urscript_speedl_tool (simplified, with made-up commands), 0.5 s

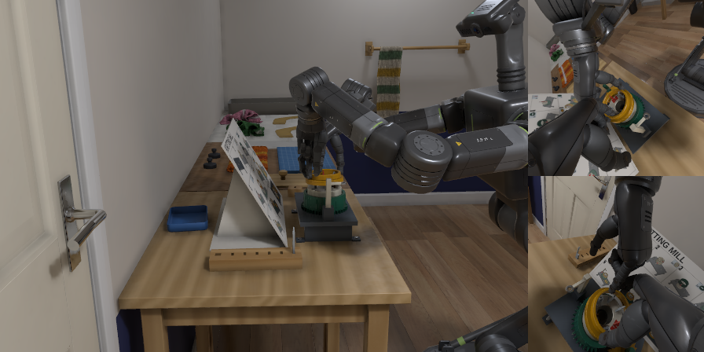R 152 338 1267, 3 100 -9, -94 0 -34, 78, tips 15 2 125, 24 94 126, 5 95 126, -10 42 56, -22 41 51. L 127 311 1187, -3 99 -17, -18 -17 -97, 48, tips 15 -8 124, 15 -100 126, 6 -43 74, -10 -40 66, -22 -39 59. Base. Camera 498, -1 26 96, 100 2 0

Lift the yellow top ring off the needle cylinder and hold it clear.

right: speedl(in_tool([-0.012, 0.003, -0.072, -0.04, -0.01, 0.00]), a=5)
right: rq_move(88)
right: set_thumb([0.000, 0.000, 0.000])
right: set_index([0.000, 0.000, 0.000])
right: set_middle([0.000, 0.000, 0.000])
right: set_ring([0.000, 0.000, 0.000])
right: set_little([0.000, 0.000, 0.000])
left: speedl(in_tool([0.008, 0.021, -0.093, 0.06, -0.06, 0.05]), a=5)
left: rq_move(177)
left: set_thumb([0.000, -0.027, 0.000])
left: set_index([0.000, -0.005, -0.002])
left: set_middle([0.000, 0.000, 0.000])
left: set_ring([0.000, 0.000, 0.000])
left: set_little([0.000, 0.000, 0.000])
set_base([0.000, 0.000, 0.000])
